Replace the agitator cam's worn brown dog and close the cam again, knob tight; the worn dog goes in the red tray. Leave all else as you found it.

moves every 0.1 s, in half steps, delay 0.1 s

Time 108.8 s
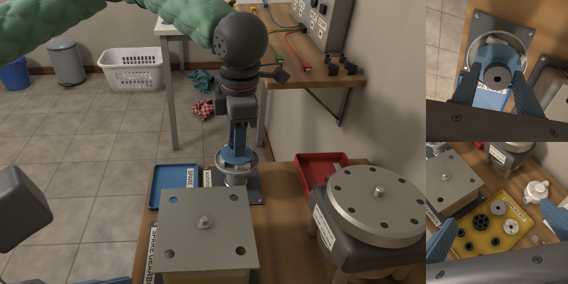C537 R492563279557564551581466451110e442636194 L511598375500600500531500405042e432534474

L496496499500394500500e505482489
L498496500500436500500
hold
hold
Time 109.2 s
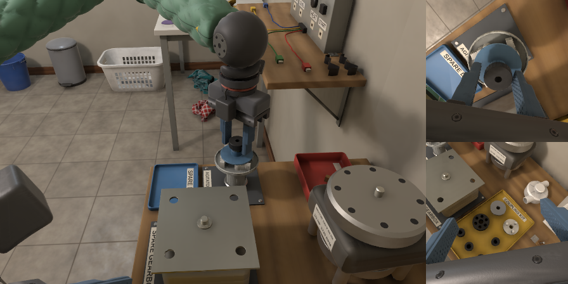C537 R492562279557564551581466451110e442636194 L511598375500600500574500432042e431530473

L498498500500500500460
L496498499500500500460
L496496499500500500460
L498496498500500500460
hold
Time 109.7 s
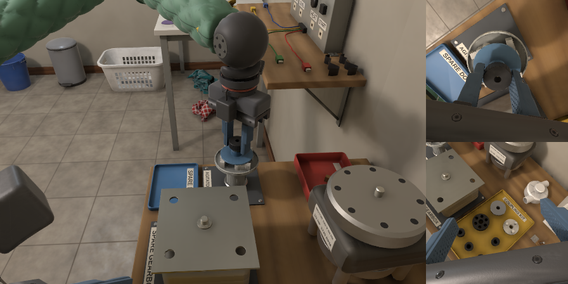C537 R492563279557564551581466451110e442636193 L511598375500600500574500432032e431531473

hold
L498496500500508500500
L498496500500546498500
L498496502500588498500
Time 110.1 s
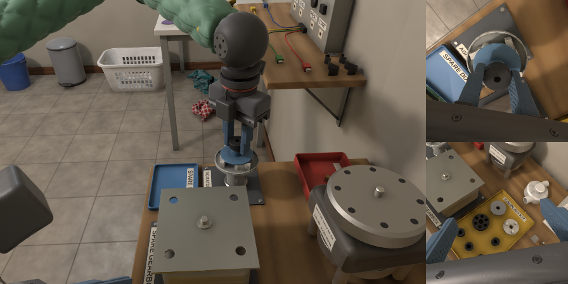C537 R492563279557564551581466451110e442636194 L511598375500600500563500422032e431532474

L498496500500608500500e511520498
L498496500500610500500
L498496500500612498500
L498496500500614498500e511522498
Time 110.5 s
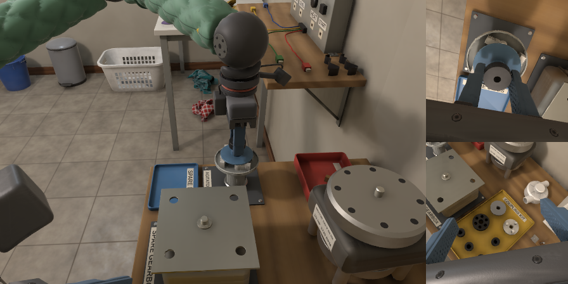C537 R492563279557564551581466452110e442636194 L511598375500600500487500401032e432536475

L498496500500612500500
L498496498500612500500e511518496
L497496497500612498500
L497496497500612498500
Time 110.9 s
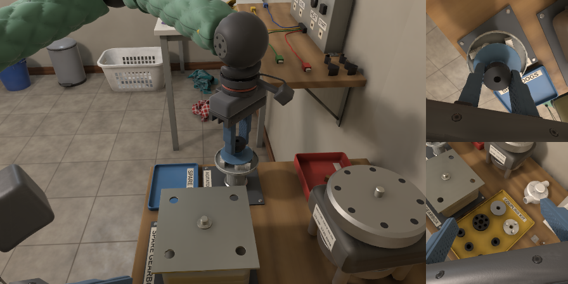C537 R492563279557564551581466452110e442636194 L511598375500600500418500443032e433539475

L497496497500612500500e511518494
L497496497500612500500
L497496495500612498500
L495496495500612498500e511518494
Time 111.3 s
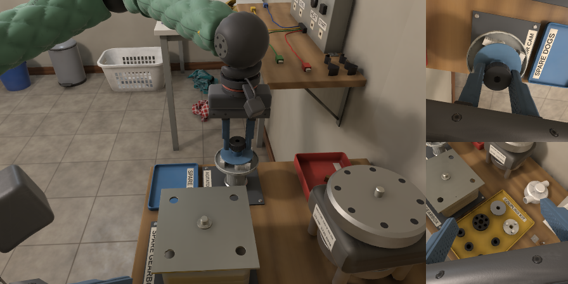C537 R492563279557564551581466451110e442636194 L511598375500600500403500523032e433543476

L495496497500612500500
L495496497500612500500e511518494
L495496497500612500500
L493496496500612500500e509516496
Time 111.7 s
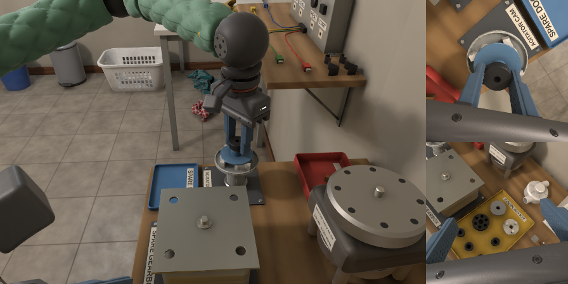C537 R492563279557564551581466451110e442636193 L511598375501600500451500587032e434546476

L493496496500614500500e510514494
L496496499500616500500e509516496
L498496500500600500500
L498496498500580500500
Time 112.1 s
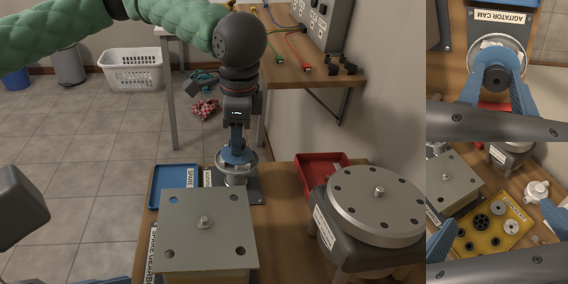C537 R492562279557564551581466452110e442636194 L511598375500600500525500597034e434548476

L498498498500560500500
L498498498500542500500
L498498498500522500500e508504493
L498498498500508500500
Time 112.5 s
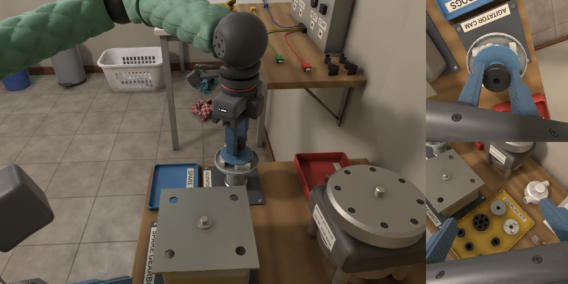C537 R492563279557564551581466452110e442636194 L511598375500600500554500584032e434549476

hold
hold
L498498498500514500500
L498498498500526500500
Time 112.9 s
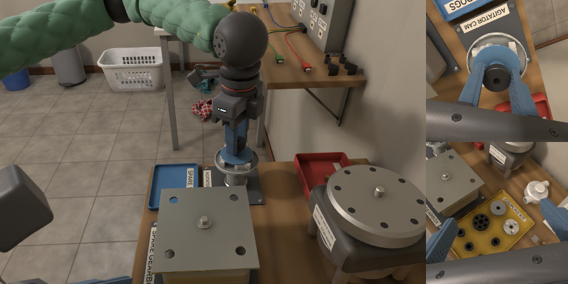C537 R492563279557564551581466452110e442636194 L511598375500600500557500582032e435549476

L497498497500528500500
L497498497500524500500
L497498497500516500500
hold
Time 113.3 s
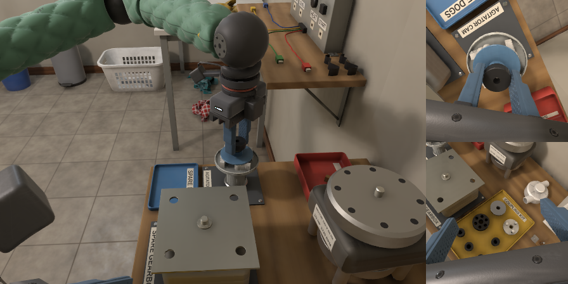C537 R492563279557564551581466452110e442636194 L511598375500600500568500574033e435550476

hold
L497498497500504500511
hold
hold
hold
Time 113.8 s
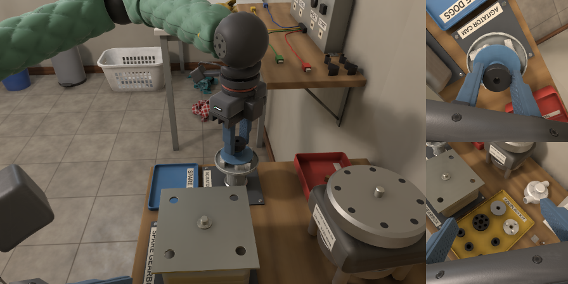C537 R492563279557564551581466451110e442636194 L511598375500600500569500573044e435550476

L498494500
L498478500
L498458500499500496500e501486496
L494444499498500479500e486476507
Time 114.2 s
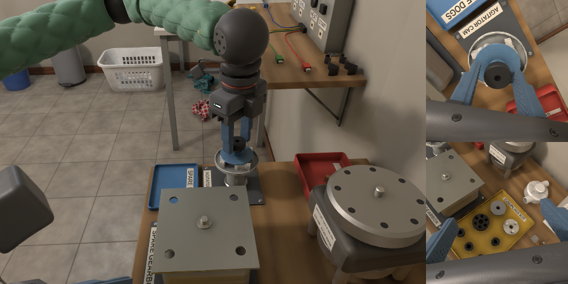C537 R492563279557564551581466451110e442636193 L511596375500600500569500572044e435549476

L488436499500500461500
L484432500498500442500
L482428500497500430540
L480432500499500432540
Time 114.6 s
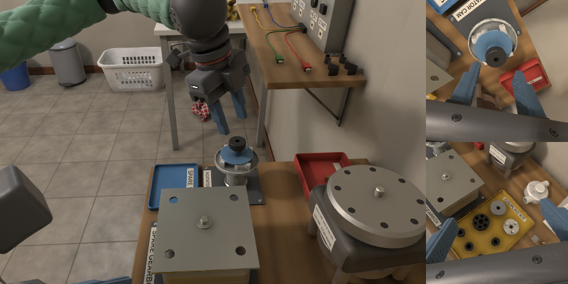C537 R492562279557564551581466452110e442636194 L508581375539592499564474573044e424544484

L480438500499500438540
L484460499499500459540
L486480497499500477525
hold
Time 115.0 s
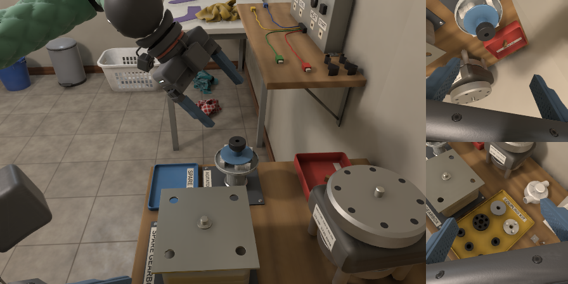C537 R492562279557564551581466451110e442636193 L505572375566575498552455573100e416545490

hold
hold
hold
hold
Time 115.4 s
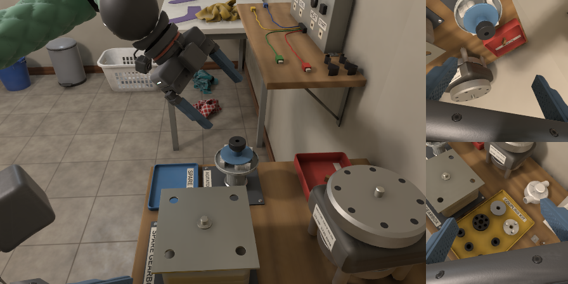C537 R492563279557564551581466452110e442636194 L505572375567574498552455573100e416545490

hold
hold
hold
hold
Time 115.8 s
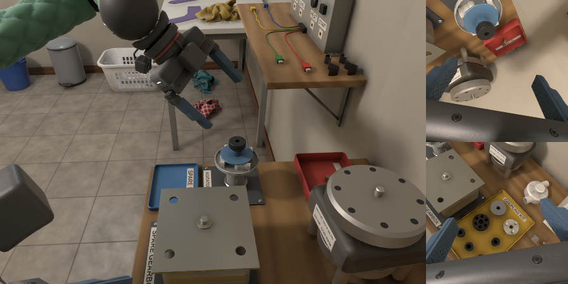C537 R492562279557564551581466452110e442636194 L505572375567575498552455573100e416545490

hold
hold
hold
hold
hold
hold
hold
hold
hold
hold
L496496499500500498500
hold
hold
L498498498
done
